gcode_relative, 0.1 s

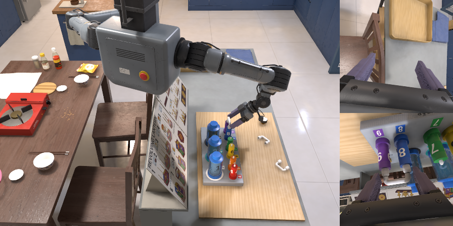R 264 -374 151, -29 65 -70, -91 -41 0, 74. L 609 327 329, 52 -22 -83, 19 -91 36, 94. Base. Camera -1018 -620 1304, 68 33 -65, 42 -91 -2

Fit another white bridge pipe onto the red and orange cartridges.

G4 P0
